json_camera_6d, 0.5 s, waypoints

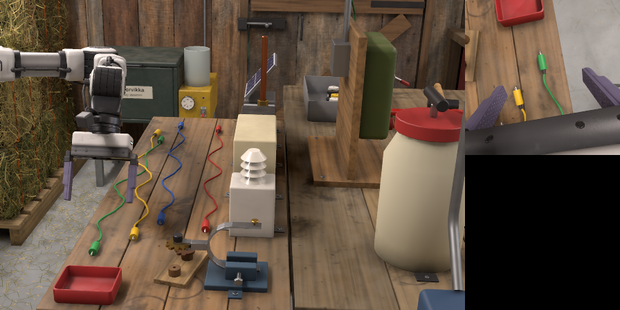R -260 79 1235, -5 99 -16, -100 -4 2, 110. Camera 605, 1 -94 -35
{"arm": {"position": [-0.260, 0.079, 1.235], "rotation": [-0.008, -0.163, -0.987, -0.999, -0.044, 0.015], "gripper": 0.110}}

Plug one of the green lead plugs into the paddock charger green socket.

{"arm": {"position": [-0.259, 0.092, 1.235], "rotation": [-0.043, -0.169, -0.985, -0.998, -0.031, 0.049], "gripper": 0.110}}
